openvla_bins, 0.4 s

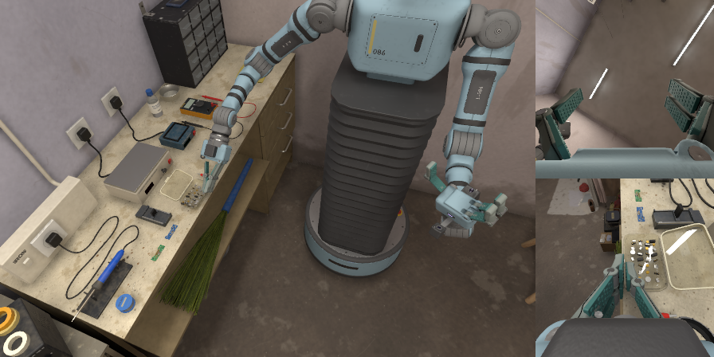R -196 28 1109, -26 96 7, -92 -27 30, 2. L 371 8 656, -40 -45 -80, 59 54 -60, 120. Camera 902, -6 -63 -77

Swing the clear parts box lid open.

128 131 132 128 128 128 42 128 128 128 128 128 128 255
